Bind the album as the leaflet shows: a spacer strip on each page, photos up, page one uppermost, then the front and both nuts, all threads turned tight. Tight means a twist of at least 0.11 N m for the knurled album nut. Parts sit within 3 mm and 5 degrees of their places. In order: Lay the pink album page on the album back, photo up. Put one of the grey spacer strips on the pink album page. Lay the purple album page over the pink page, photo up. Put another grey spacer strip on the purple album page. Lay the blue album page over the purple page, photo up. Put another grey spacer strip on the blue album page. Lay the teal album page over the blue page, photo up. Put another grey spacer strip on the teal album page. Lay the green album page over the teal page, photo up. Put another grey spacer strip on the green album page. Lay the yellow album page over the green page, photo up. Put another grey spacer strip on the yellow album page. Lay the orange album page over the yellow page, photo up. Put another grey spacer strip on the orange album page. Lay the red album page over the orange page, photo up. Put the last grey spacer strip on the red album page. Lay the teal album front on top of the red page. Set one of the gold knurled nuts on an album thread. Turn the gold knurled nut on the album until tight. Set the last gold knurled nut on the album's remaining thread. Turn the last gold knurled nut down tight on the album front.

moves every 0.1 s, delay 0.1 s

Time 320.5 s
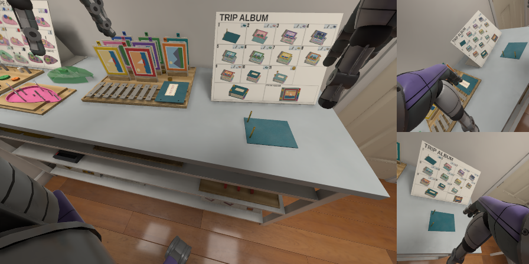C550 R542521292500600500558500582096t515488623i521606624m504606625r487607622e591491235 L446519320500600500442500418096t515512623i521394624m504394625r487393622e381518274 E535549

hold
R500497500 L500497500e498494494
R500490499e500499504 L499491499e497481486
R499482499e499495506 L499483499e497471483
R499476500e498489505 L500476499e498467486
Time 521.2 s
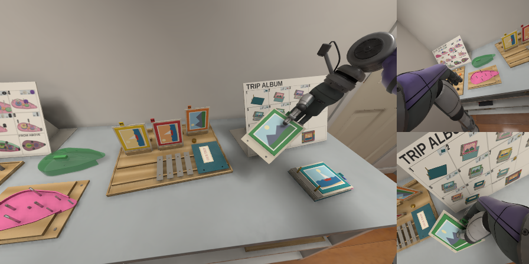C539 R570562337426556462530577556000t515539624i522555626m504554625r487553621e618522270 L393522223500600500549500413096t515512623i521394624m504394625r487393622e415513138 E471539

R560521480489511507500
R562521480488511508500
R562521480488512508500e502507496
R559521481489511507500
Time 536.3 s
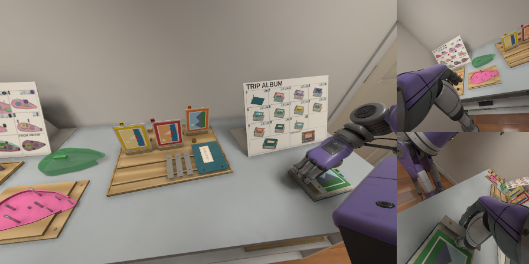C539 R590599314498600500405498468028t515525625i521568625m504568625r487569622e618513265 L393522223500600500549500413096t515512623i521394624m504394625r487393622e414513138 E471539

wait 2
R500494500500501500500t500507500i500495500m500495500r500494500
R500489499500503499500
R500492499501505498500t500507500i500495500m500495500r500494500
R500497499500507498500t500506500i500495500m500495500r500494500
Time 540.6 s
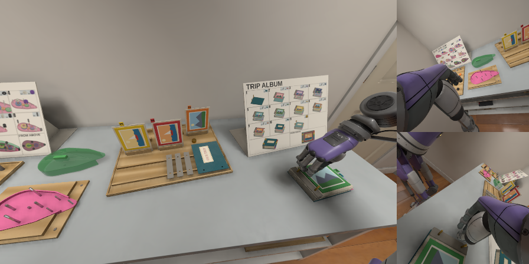C539 R585590316500600500402500480009t515536624i521560626m504559625r487559622e622526255 L393522223500600500549500413096t515512623i521394624m504394625r487393622e414513138 E471539

R436484516501519501500t501497501
R435484516501520501500
R435484515500520501500
R435484515500519501500
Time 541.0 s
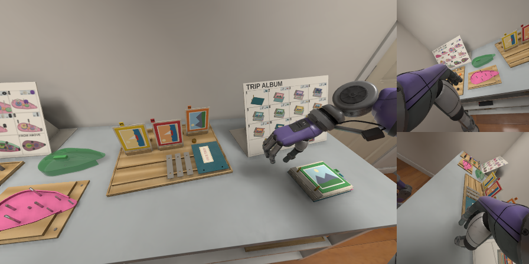C539 R559584322500600500400500508026t515526625i521567626m504567625r487568622e620524262 L393522223500600500549500413096t515512623i521394624m504394625r487393622e414513138 E471539

R434484516501519501500
R434484516501520501500
R435484516501520502500
R434483516501520502500
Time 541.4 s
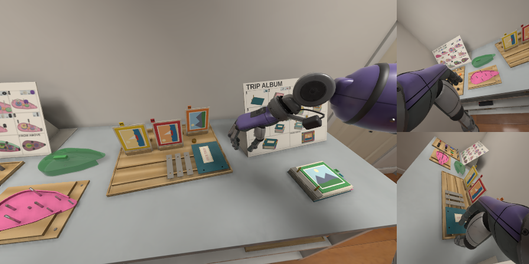C539 R531577329501600500407501536026t515526625i521567626m504567625r487568622e615527280 L393522223500600500549500413096t515512623i521394624m504394625r487393622e414513138 E471539

R434483516501519501500
R433483517501520501500e441521561
R434484517501520501500e433512554
R435483516502520500500e428505546
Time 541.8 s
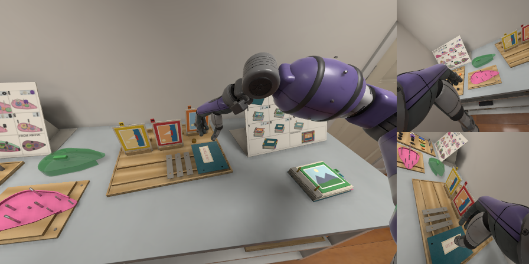C539 R502570335499600500421499562026t515526625i521567626m504567625r487568622e594538306 L393522223499600500549500413096t515512623i521394624m504394625r487393622e414513138 E471539

R433484516501520500500
R434484516501520500500
R434484516501520500500e420486518
R434484516501520500500e421479509
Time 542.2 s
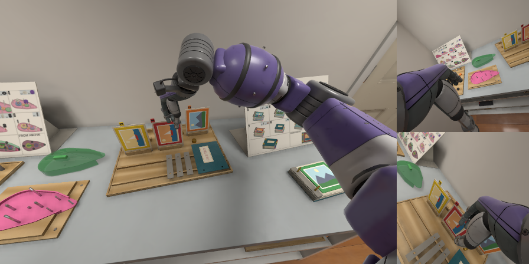C539 R475562342499600501443499582026t515527625i521567626m504567625r487568622e562538322 L393522223499600500549500413096t515512623i521394624m504394625r487393622e414513138 E471539

R436484515502519500500
R439490514502518500500
R446498513501516500500
R464509509501511500500
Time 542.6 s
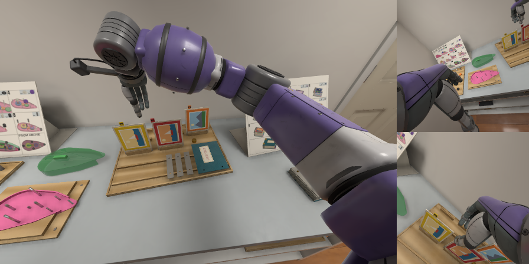C539 R447556349499600501468498595026t515527625i521567626m504567625r487568622e528530323 L393522223500600500549500413096t515512623i521394624m504394625r487393622e414513139 E471539

R484519505502505500500
R495517503
hold
hold
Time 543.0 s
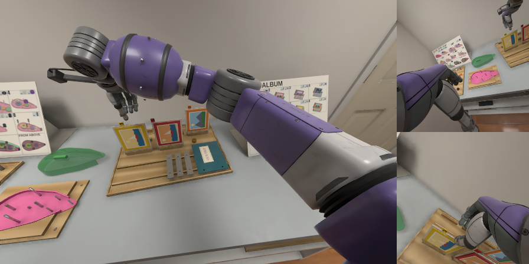C539 R437561351500600502478498598026t515527625i521567626m504567625r487568622e516531319 L393522223500600500549500413096t515512623i521394624m504394625r487393622e414513138 E471539

hold
R500511499
R500522498499501500500
R500529498e503512501
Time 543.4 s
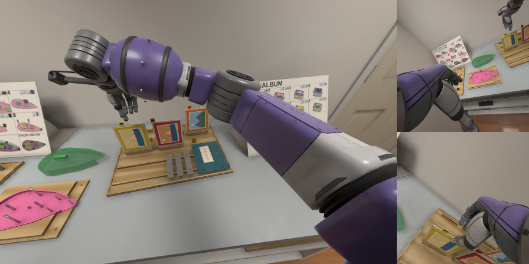C539 R437563351499600503478497598026t515527625i521567626m504567625r487568622e517533320 L393522223500600500549500413096t515512623i521394624m504394625r487393622e414513139 E471539

R499529499
R500526499
R500519499t500505500i500496500m500498501r500496500
R500511500t500508500i500494500m500496501r500494500
